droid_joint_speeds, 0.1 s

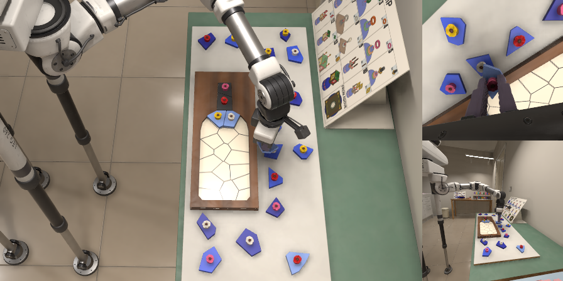R joints -45 99 102 103 85 76 -39, 741 -44 82, 1 0 -100, -29 -96 -1, 16. Torso joints 619. Base. Camera 680 -727 1246, -6 50 -86, 99 11 0

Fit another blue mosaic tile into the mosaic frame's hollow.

[-0.59, 0.02, -0.02, 0.54, 0.07, -0.04, 1.82, 1.00, 0.002, 0.000, 0.000, 0.00]
